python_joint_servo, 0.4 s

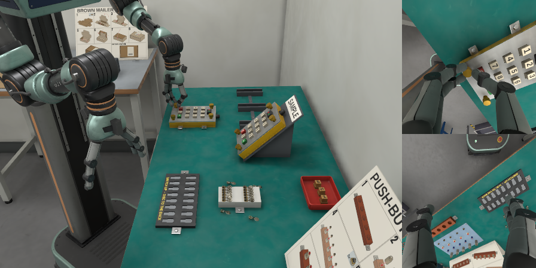R joints 14 -7 100 -7 -114 -91, 477 -203 202, 0 0 -100, 0 100 0, 126, tips 0 -75 146, 12 74 147, -12 74 147. L joints -43 27 118 20 -72 -165, 187 329 53, 0 0 -100, 100 4 0, 8, tips 0 13 145, 12 -12 146, -12 -13 146. Torso joints 889. Base. Camera 1031 -570 679, -53 66 -54, 79 61 -4
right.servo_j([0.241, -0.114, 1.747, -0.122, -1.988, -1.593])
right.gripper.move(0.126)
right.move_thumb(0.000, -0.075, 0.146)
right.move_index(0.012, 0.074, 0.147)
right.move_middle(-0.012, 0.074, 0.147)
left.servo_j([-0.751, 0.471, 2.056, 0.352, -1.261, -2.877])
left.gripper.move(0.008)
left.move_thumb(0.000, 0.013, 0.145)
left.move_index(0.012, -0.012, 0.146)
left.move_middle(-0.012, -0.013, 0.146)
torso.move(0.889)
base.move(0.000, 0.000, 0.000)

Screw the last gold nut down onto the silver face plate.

left.servo_j([-0.758, 0.482, 2.067, 0.357, -1.267, -2.223])
left.gripper.move(0.016)
left.move_thumb(0.000, 0.017, 0.146)
left.move_index(0.012, -0.016, 0.146)
left.move_middle(-0.012, -0.017, 0.147)
